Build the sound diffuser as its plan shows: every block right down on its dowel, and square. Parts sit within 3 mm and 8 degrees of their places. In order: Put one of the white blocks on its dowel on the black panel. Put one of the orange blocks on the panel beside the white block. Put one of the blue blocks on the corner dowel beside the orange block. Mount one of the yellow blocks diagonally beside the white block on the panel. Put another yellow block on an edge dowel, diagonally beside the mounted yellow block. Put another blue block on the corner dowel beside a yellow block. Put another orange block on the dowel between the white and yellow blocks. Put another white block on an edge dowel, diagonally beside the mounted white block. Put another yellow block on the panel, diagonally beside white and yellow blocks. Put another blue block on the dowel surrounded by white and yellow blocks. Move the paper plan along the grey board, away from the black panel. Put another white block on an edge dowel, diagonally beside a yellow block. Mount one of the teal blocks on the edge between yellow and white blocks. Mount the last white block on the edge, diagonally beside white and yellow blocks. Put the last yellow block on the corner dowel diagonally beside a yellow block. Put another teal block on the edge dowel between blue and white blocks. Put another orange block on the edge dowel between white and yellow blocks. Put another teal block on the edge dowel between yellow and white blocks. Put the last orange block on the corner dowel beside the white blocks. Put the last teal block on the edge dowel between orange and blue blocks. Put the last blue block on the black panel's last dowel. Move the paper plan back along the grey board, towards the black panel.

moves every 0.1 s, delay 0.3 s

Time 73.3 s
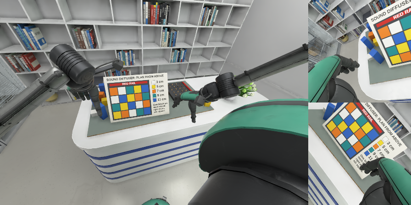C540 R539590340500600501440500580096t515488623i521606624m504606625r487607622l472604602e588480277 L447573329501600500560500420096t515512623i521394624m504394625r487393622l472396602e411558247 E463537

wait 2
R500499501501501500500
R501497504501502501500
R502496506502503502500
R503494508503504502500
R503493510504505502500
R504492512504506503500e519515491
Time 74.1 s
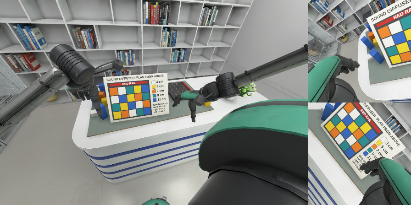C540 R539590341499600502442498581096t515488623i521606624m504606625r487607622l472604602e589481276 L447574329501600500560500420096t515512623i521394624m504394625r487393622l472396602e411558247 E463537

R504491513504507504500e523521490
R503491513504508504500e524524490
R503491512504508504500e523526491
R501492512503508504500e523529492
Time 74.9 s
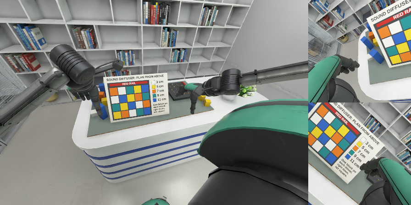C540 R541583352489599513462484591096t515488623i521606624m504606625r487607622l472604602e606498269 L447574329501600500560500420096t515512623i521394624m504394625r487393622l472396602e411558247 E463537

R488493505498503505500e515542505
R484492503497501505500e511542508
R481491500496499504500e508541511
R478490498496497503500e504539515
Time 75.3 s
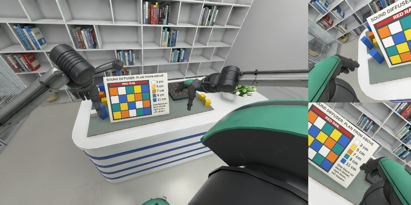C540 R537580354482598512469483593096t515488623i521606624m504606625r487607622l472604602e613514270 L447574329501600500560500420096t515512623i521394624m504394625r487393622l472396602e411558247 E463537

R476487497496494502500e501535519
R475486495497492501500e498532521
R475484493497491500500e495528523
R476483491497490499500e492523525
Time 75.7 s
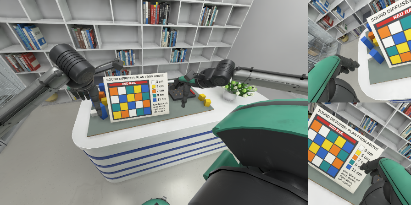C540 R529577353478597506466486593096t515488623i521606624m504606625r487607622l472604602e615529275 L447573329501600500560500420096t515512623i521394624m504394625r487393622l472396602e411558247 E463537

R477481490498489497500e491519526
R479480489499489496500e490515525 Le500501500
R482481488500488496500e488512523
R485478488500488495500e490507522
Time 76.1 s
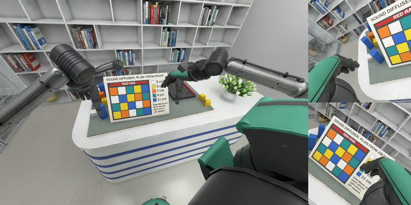C540 R518569349480598499451491587096t515488623i521606624m504606625r487607622l472604602e612539285 L447573329501600500560500420096t515512623i521394624m504394625r487393622l472396602e411558247 E463537

R489480488501489494500e489503521
R491482488501490494500e491501518 L500501499
R493482489502491494500e491500516
R495483490502491494500e492496514
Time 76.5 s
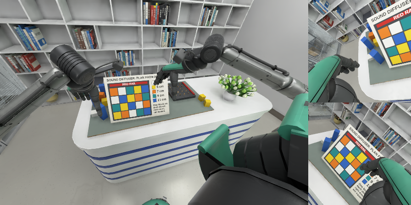C540 R513561345487599497438494578096t515488623i521606624m504606625r487607622l472604602e608543294 L447574329501600500560500420096t515512623i521394624m504394625r487393622l472396602e411558247 E463537

R497486491502492494500e493497512
R498487492501494495500e493495511
R499489494501495496500
R500492495501496497500
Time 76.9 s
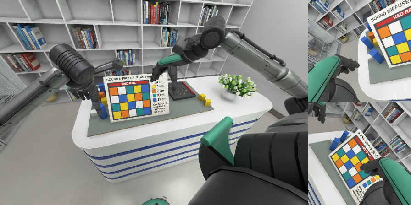C540 R511556341495600498429497571096t515488623i521606624m504606625r487607622l472604602e605542300 L447573329501600500560500420096t515512623i521394624m504394625r487393622l472396602e411558247 E463537

R500494497501497498500
R500496497
R500498499500499499500
hold
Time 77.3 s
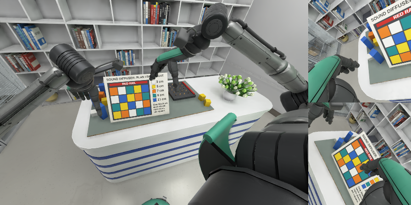C540 R511552339499600500425500566096t515488623i521606624m504606625r487607622l472604602e603540302 L447573329501600500560500420096t515512623i521394624m504394625r487393622l472396602e411558247 E463537

hold
hold
R500496500
R500491499
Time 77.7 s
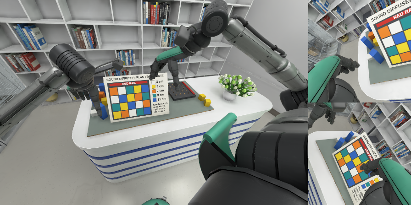C540 R511552339500600500425500566096t515488623i521606624m504606625r487607622l472604602e603540303 L447573329501600500560500420096t515512623i521394624m504394625r487393622l472396602e411558247 E463537

R500484499
R500481500
R500482500
R500487500
R500493500
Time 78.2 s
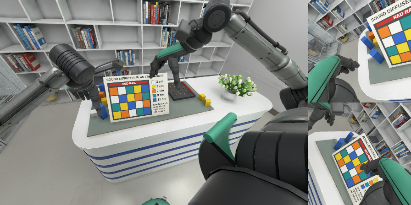C540 R511547339500600500425500566096t515488623i521606624m504606625r487607622l472604602e602537304 L447573329501600500560500420096t515512623i521394624m504394625r487393622l472396602e411558247 E463537

R500497500
hold
hold
hold
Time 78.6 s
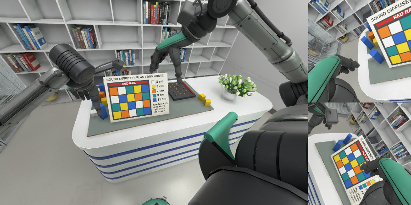C540 R511543339500600500425500566096t515488623i521606624m504606625r487607622l472604602e601536305 L447573329501600500560500420096t515512623i521394624m504394625r487393622l472396602e411558247 E463537

B501496497
B503488493
B506478488
B508470483
B511462478
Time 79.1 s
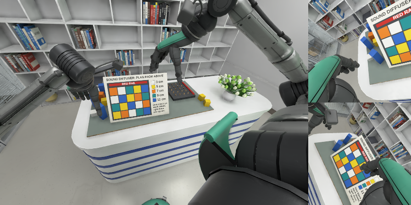C540 R511542339500600500425500566096t515488623i521606624m504606625r487607622l472604602e602536306 L447573329501600501560500420096t515512623i521394624m504394625r487393622l472396602e412558248 E463537

B512454473
B514447469
B515441466
B516436463
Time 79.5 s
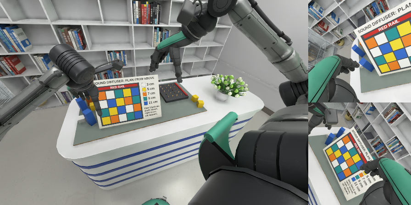C540 R511543339500600500425500566096t515488623i521606624m504606625r487607622l472604602e599536305 L447573329501600500560500420096t515512623i521394624m504394625r487393622l472396602e410558244 E463537

B517431460
B517429459
B518428458
B518428458
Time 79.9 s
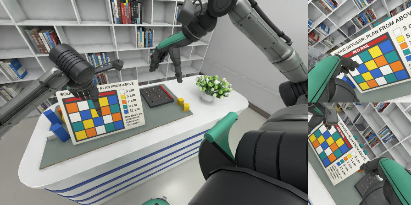C540 R511543339500600500425500566096t515488623i521606624m504606625r487607622l472604602e601536305 L447573329501600500560500420096t515512623i521394624m504394625r487393622l472396602e412558247 E463537

B518429459
B517432461
B516435463
B515440465
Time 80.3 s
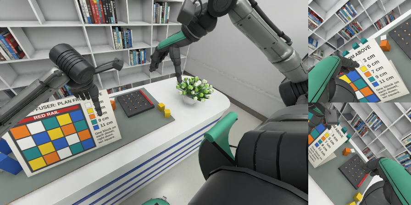C540 R511543339500600500425500566096t515488623i521606624m504606625r487607622l472604602e601536305 L447573329501600500560500420096t515512623i521394624m504394625r487393622l472396602e411558247 E463537

B514446468
B512453472
B511460477
B508468482
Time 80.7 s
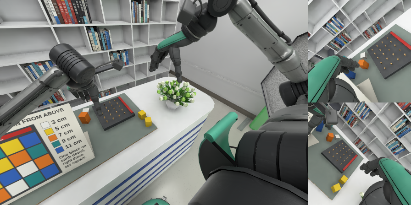C540 R511543339500600499425500566096t515488623i521606624m504606625r487607622l472604602e600536305 L447573329500600500560500420096t515512623i521394624m504394625r487393622l472396602e411558247 E463537

B507477487
B504487492
hold
hold
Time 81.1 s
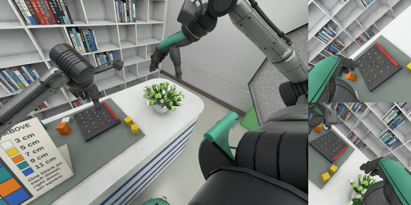C540 R511543339500600499425500566096t515488623i521606624m504606625r487607622l472604602e601536304 L447573329500600500560500420096t515512623i521394624m504394625r487393622l472396602e411558246 E463537

hold
hold
hold
hold
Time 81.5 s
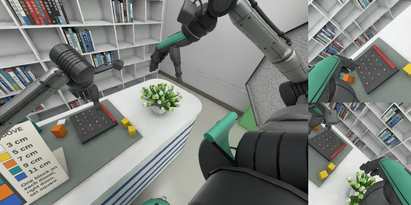C540 R511543339500600500425500566096t515488623i521606624m504606625r487607622l472604602e601536306 L447573329501600500560500420096t515512623i521394624m504394625r487393622l472396602e412558248 E463537

hold
hold
hold
hold
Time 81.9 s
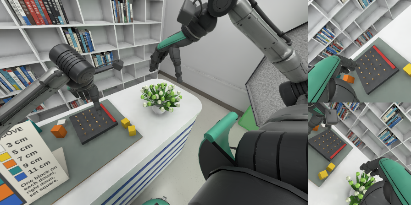C540 R511543339500600500425500566096t515488623i521606624m504606625r487607622l472604602e601536305 L447573329501600500560500420096t515512623i521394624m504394625r487393622l472396602e411558247 E463537

hold
R500502500 L500503500e502506501
R499507500e500505500 L500508500e504515502
R499514500e500511500 L500515500e505526503
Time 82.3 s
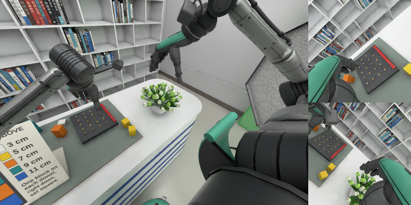C540 R511543339500600500425500566096t515488623i521606624m504606625r487607622l472604602e601536305 L447573329501600500560500420096t515512623i521394624m504394625r487393622l472396602e411558247 E463537

R499521501499500500500e500517500 L499520501e505532505
R499525501e501522499 L500526501499500500500e504537505
R499529501e501523498 L500529501e504539505
R500528501e501524498 L500528500e503538505
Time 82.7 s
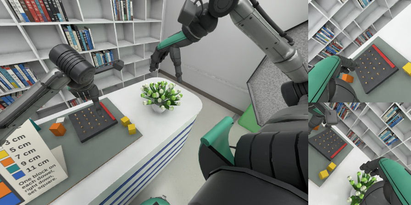C541 R512543338500600500425500566096t515488623i521606624m504606625r487607622l472604602e602535304 L448574328501600500560500420096t515512623i521394624m504394625r487393622l472396602e414562247 E463537

R500525500e500524500 L500525499500500500500e502535505
R500522499e499522501 L500522500e501532506
R500522500e499522500 L500522500e501531506
R500522500499500500500e499522500 L500521500e501531507
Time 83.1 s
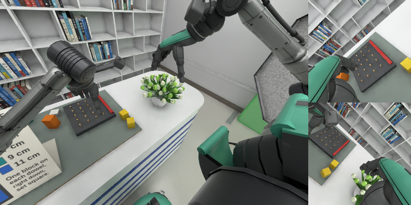C543 R515544334500600499425501566096t515488623i521606624m504606625r487607622l472604602e606533299 L451574324501600499560499420096t515512623i521394624m504394625r487393622l472396602e418566245 E463537

R500521500e499522501 L500522500e501531507
R500522500e499521499 L500523500e497527507
R500523500e500521498 L500522500e491521507
R500523500e500521498 L500521500e486515507
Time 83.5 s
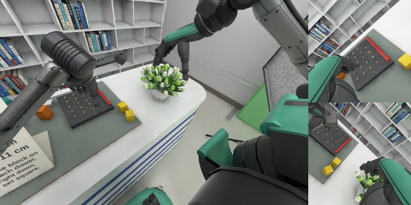C545 R518541330500600499425501567096t515488623i521606624m504606625r487607622l472604602e609530294 L454573320501600499560499420096t515512623i521394624m504394625r487393622l472396602e421567244 E463537

R500520500e499521499 L500520500e484512508
R500520500e499521498 L500521500e483511508
R500522499e499521497 L500522500e483511508
R500521499e499520496 L500520500e484511508
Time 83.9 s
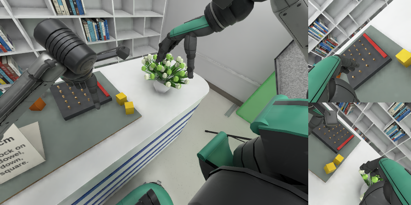C547 R521539326500600499426501567096t515488623i521606624m504606625r487607622l472604602e612529289 L457570317501600500559499419096t515512623i521394624m504394625r487393622l472396602e419564243 E463537

R501519500e499519496 L500518499e485510509
R501519499e499519494 L500518499e485510509
R501516499e498519495 L500516499e487510510
R501511499e498517496 L501510499500500500500e490508511
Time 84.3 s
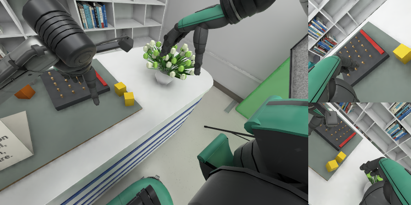C549 R526535321500600499426501568096t515488623i521606624m504606625r487607622l472604602e616523281 L462566312501600500558499419096t515512623i521394624m504394625r487393622l472396602e417555242 E463537

R501504499501500501500e499508494 Le494503507
Re501500494 L501499499501500500500
L501497499
R501501499
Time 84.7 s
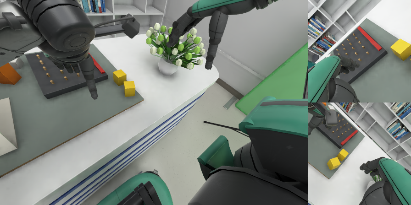C551 R530529316500600500427500568096t515488623i521606624m504606625r487607622l472604602e618520274 L465560308501600500558500418096t515512623i521394624m504394625r487393622l472396602e416548242 E463537

R500502500
hold
E503499
E521491
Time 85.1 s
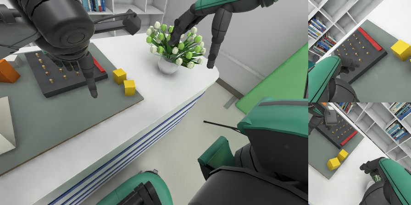C551 R529530316500600500427500568096t515488623i521606624m504606625r487607622l472604602e618520274 L465560308501600501558500418096t515512623i521394624m504394625r487393622l472396602e415548243 E463537

E552479
E587464
E612454
E618451
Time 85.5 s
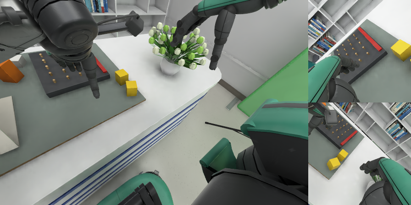C551 R535530314500600500431500573096t515488623i521606624m504606625r487607622l472604602e621520266 L470561310501600501553500415096t515512623i521394624m504394625r487393622l472396602e416548248 E466535

E604457
E571471
hold
hold
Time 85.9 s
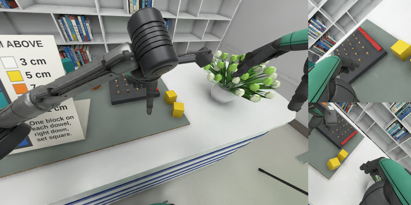C544 R569533288500600500468500595096t515488623i521606624m504606625r487607622l472604602e627523209 L508563312501600500512500401096t515512623i521394624m504394625r487393622l472396602e433551278 E492525

hold
hold
hold
hold
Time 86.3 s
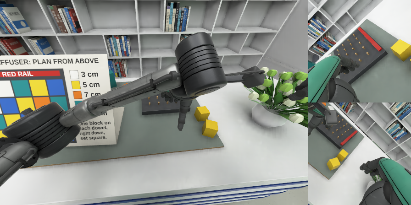C541 R576534278500600500480500598096t515488623i521606624m504606625r487607622l472604602e624524192 L519564310501600500500500400096t515512623i521394624m504394625r487393622l472396602e441552285 E500522

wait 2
Ri501500500m501500500r500484501l500495502
Ri502500500r500456492l502471507
Ri502500500m502500500r502438465l506442491
Rr503453448l507442463
Rr502479458l505467455
Rl501493467
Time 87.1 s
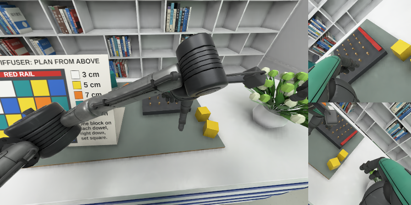C541 R576534278500600500480500598096t515488623i522605624m505606625r487574619l473585608e624524192 L519564310501600500500500400096t515512623i521394624m504394625r487393622l472396602e441552285 E500522

Rl500500489
Rr500500498l500500496
Rr500500498e497494495
Rr500500498l501500498e493485488
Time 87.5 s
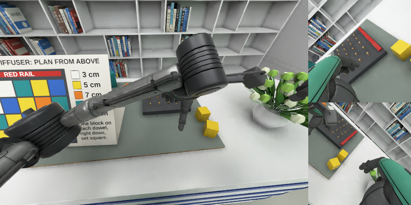C541 R576534278500600500480500598096t515488623i523606624m506606625r490540570l478539563e624524192 L519564310501600500500500400096t515512623i521394624m504394625r487393622l472396602e441552285 E500522

Rr500500498l501501499e489479483
Re487476481
Re485476481
Re488482486
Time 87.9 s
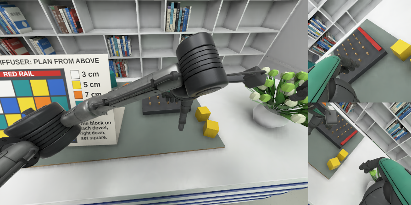C541 R576534278500600500480500598096t515488623i523606624m506606625r490540568l479538560e621519188 L519564310501600500500500400096t515512623i521394624m504394625r487393622l472396602e441552285 E500522

hold
hold
hold
hold
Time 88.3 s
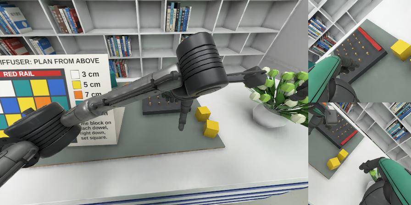C541 R576533278500600500480500598096t515488623i523606624m506606625r490540567l479539560e617512183 L519564310501600500500500400096t515512623i521394624m504394625r487393622l472396602e441552285 E500522

R496497505498499503500t500501500i500497501m500499500
R492495511496499506500t500506501i500490501m500493500
R486492520493498511500t500512501i501485501m500488500
R482489526492498513500t500514501i501488500m500488500e516501550
